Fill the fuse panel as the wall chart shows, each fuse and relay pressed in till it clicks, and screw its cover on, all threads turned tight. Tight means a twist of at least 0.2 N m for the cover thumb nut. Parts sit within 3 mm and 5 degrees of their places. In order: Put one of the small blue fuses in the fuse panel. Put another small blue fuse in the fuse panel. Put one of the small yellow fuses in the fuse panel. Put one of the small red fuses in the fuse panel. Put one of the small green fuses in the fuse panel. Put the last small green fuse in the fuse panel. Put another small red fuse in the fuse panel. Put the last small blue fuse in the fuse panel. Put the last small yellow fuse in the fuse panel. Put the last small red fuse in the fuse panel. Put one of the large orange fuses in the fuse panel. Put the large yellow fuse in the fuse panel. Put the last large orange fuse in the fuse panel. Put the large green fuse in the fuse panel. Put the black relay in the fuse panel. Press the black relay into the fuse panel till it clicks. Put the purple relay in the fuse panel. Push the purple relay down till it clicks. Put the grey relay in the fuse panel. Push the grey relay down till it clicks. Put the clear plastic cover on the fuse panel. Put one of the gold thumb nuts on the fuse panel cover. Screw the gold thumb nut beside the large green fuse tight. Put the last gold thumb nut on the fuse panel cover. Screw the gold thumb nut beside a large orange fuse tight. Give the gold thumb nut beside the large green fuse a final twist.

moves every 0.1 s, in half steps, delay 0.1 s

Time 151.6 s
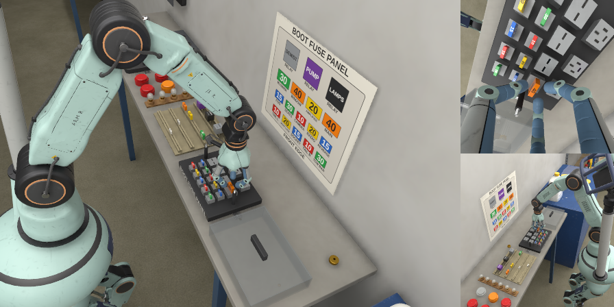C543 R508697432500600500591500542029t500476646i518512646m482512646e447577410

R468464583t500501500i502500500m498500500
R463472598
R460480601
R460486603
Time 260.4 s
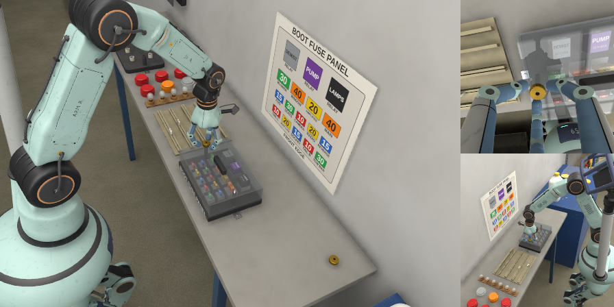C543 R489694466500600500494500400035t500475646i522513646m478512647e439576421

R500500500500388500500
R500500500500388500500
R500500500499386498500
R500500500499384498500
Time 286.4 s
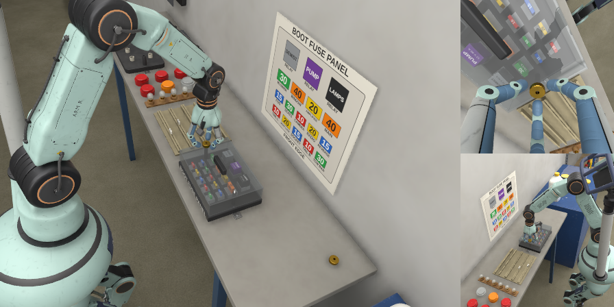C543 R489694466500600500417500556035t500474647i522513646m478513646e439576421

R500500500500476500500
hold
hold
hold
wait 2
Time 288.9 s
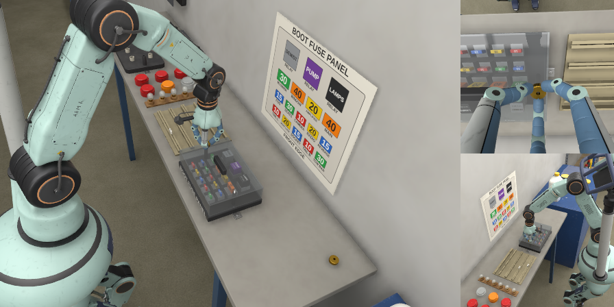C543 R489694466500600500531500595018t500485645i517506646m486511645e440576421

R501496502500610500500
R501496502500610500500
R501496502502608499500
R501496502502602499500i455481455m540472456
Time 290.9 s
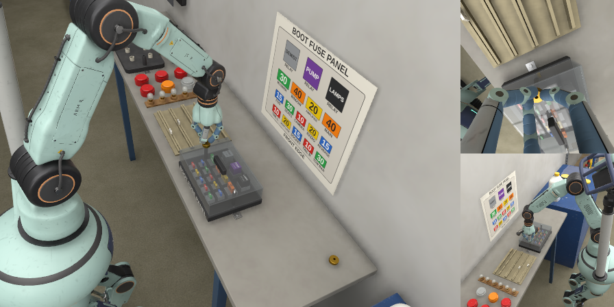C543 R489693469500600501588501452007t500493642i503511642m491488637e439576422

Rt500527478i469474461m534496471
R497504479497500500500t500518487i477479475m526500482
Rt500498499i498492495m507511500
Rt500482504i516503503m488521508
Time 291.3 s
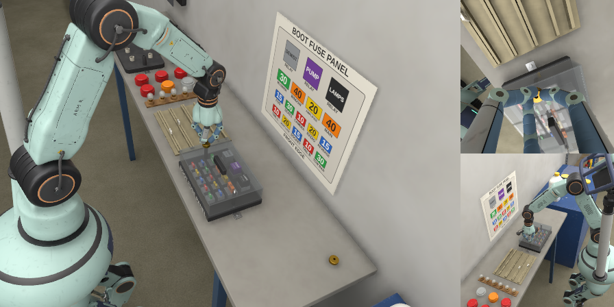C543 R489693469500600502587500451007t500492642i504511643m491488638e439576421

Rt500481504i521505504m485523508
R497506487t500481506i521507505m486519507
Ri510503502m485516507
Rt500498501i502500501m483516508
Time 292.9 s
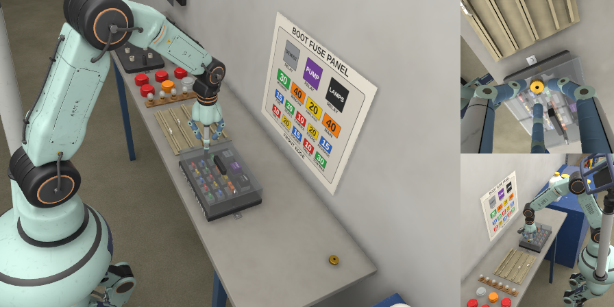C543 R489690466500600500587500451041t500472646i524514647m474516647e438574420

hold
Rm501499500
hold
hold
R500500500500492500500
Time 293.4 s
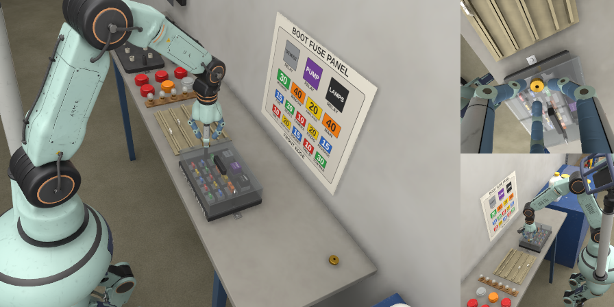C543 R489690466500600500587500452039t500472646i524514647m476514647e437574420

R500500500500482500500
R500500500500466500500
R502500499500456500500
R502500499500458500500
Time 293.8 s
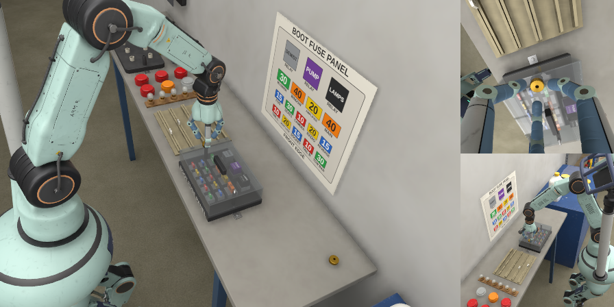C543 R489690466500600501596500473039t500472646i524514647m476514647e438574419

R500500500500466500500
R498500501500480500500
hold
R500500500
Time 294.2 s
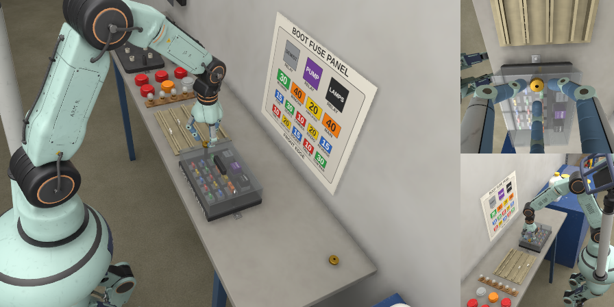C543 R489690466500600501599500489039t500472646i524514647m476514647e437574419

hold
Ri498499499m501500500
R500504500t500505499i493496497m506497498
R500510500t500501500i499499500m501500500
R498516501t500506498i492496497m507496497
R498518501t500499501i502502501m498501501
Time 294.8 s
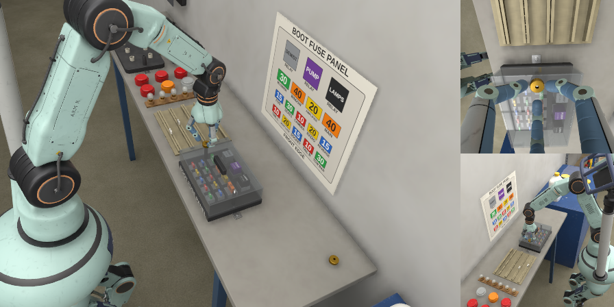C543 R489691466500600501599500489033t500475646i520512646m479512646e438575420

R500516500i503502501m498501501
R500512500
R500506500t500499500
R500502500
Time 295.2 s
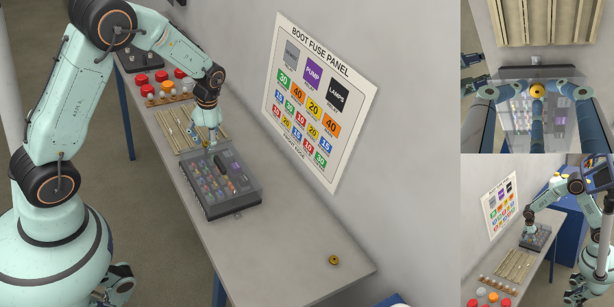C543 R489694466500600501599500488035t500474647i522513646m478513646e439576421

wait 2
Rt500505500i496497500m504498500
R500500500500502500500
R500500500500504500500t500505500i496497500m504497500
R500500500500506500500t500505500i496498500m504497500
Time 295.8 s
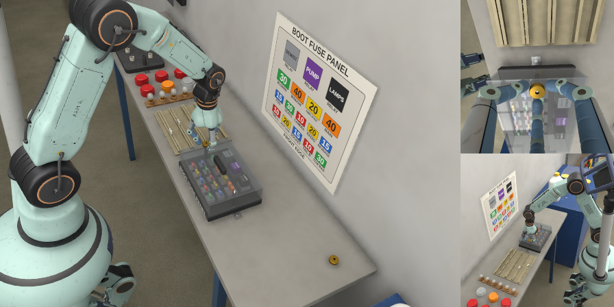C543 R489694466500600501599500487028t500478647i519511647m481511646e439576421

R500500500500510500500t500505500i496498500m504497500
R500500500500518500500t500503500i495498500m504498500
R500500500500532500500t500508496i490494495m510494495
R500500500500542500500t500523487i471484480m528484480
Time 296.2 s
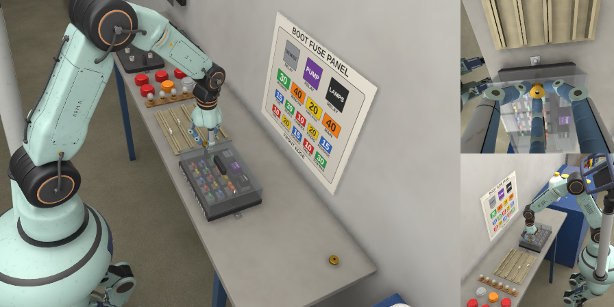C543 R489694466500600501597500477022t500481647i517509647m484510647e439576421

R500500500500540500500t500535475i459477460m539476461
R501500502500532500500t500538471i456477454m540474456
R501498502500518500500m538472457
Ri456479456
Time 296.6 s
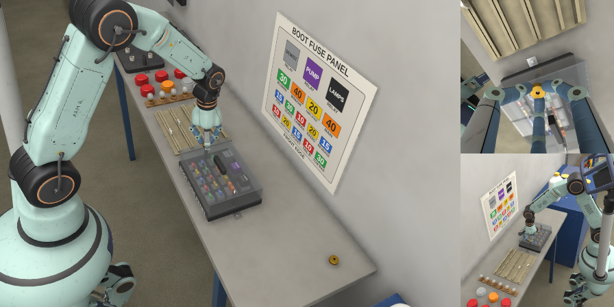C543 R489694466500600500588500452018t500484645i516506645m488512645e439576421

Rt500536472
Rm537470457
R502498499500502500500
R502498499500508500500
R500496500500514500500i456481457m537469458
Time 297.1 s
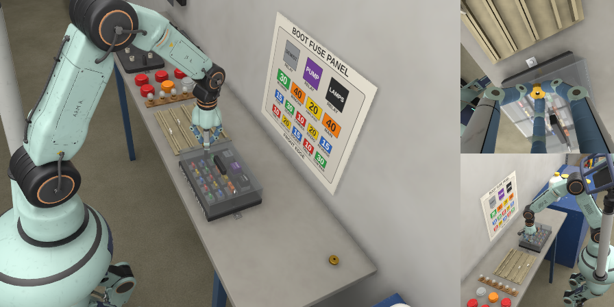C543 R489694466500600500586500450018t500484645i516506645m488512645e440576421

R500496500500520500500
R502498499500524500500i455482456m536468457
R502498499500516500500
Ri454484457m534466457
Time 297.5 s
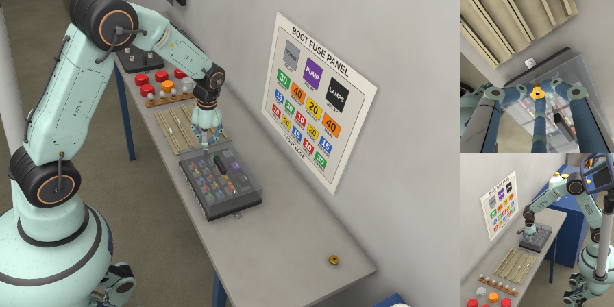C543 R489694466500600500578500438018t500484645i517504645m489513645e440576421

hold
hold
R502496499500508500500t501535473i454485457m534464456
R502496499500516500500
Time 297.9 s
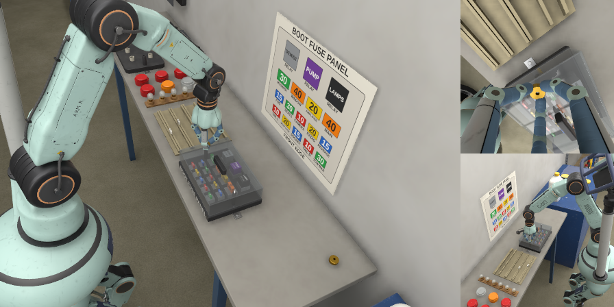C543 R489694466499600500577500436017t500484645i516504645m489513645e440576421

R502498499502524499500t501536473i454487458
R499496498502526499500t501536473m533463456
R500496497500518500500
Rt501535473i453490458m532461455
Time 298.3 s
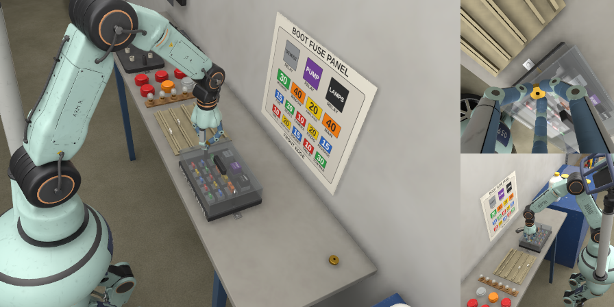C543 R489694466500600500567500426018t500484645i517502645m491514645e440576421

Rt501536473m531460455
Rt502536473i453491459m530459456
Rt501529481i458490467m531466461
R502498499t500511495i485496493m513487491
R502500499t500499500i501500500m499500500
R500498500t500497500i502502500m497501500
R500496500t500496500i503504500m495502500
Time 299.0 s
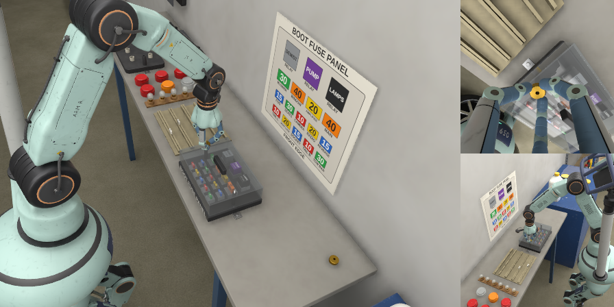C543 R489694466500600500566500425023t500481646i519502646m489516645e439576421

R500490500t500490500i507509500m488503501
R502482499t500490501i506510501m487500502
R502472496t500494501i504508501m490498501
R509464489
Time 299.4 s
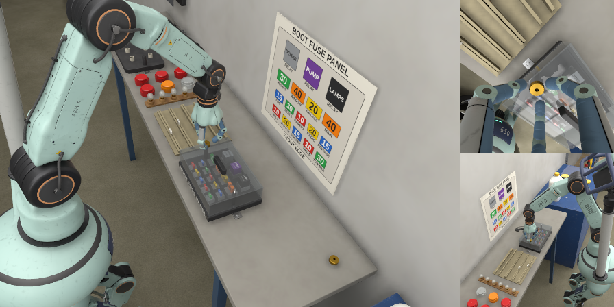C543 R489690466500600500566500425041t500471646i525512646m477516646e438575420

R529466470500492500500m498498500
R549476447500480500500
R563490430500466500500i500501500
R571496423499452498500
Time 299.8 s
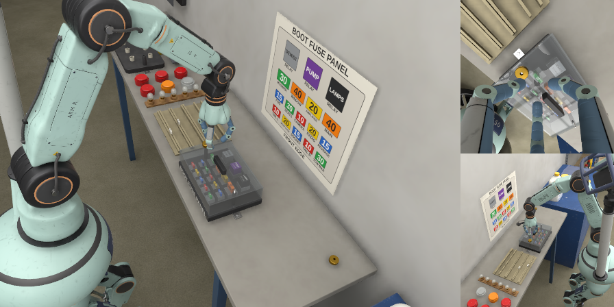C543 R498685456500600501576501435042t500471647i525514646m475515646e439574415

R574500423497436500500
R572500425497420500500
R571500423499408498500
R572500422499398498500
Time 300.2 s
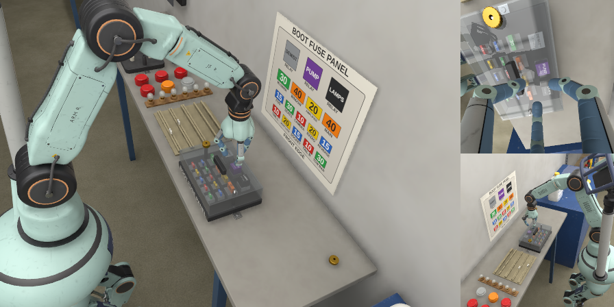C543 R514685440499600501599501486042t500471647i525514646m475514646e447577411

R572500422499392498500
R571502423499394498500
R571504423496394498500
R572506422496392498500
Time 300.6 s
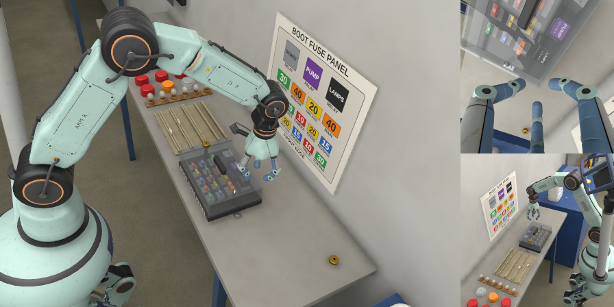C543 R531685423499600500579500561042t500471647i525514646m475514646e456582407

R571508423499394498500
R571510423499394498500
R572514425499392498500
R572516425497392500500
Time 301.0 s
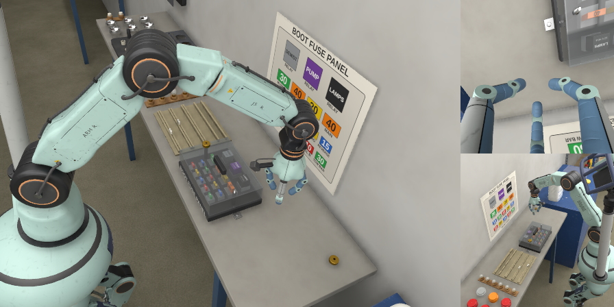C543 R547687407499600501511500599042t500471647i525514646m475514646e467591400

R569520424497398500500
R569524424499402498500
R568530428499412498500
R565536431499426498500
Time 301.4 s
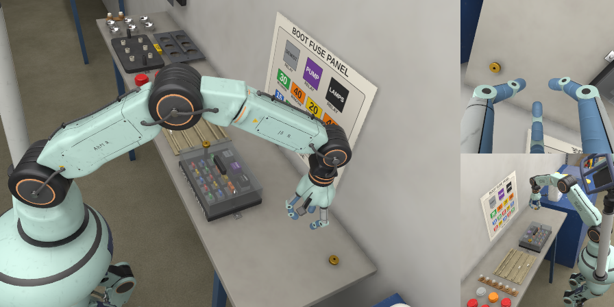C543 R562693391499600500442500582042t500471647i525514646m475514646e479605393

R557542440499444498500
R545546451499458498500
R529544470499474498500
R514538485500488497500
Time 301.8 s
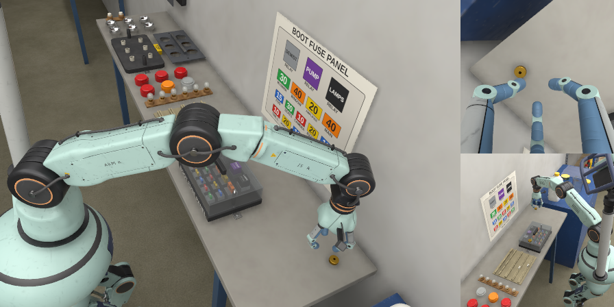C543 R572703380499600500419500558042t500471647i525514646m475514646e488622387

R505526496500494497500
R500514500
hold
hold
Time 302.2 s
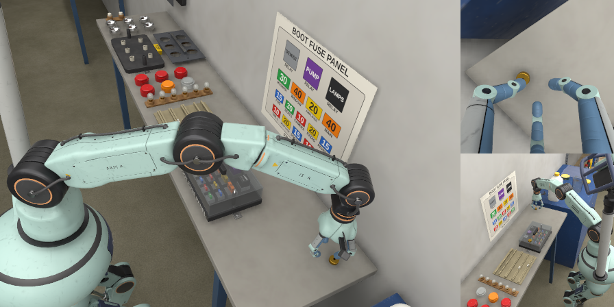C543 R573706380500600500418500557042t500471647i525514646m475514646e488623387

hold
B501498500
B505491500
R502502499 B510484500
B512482500
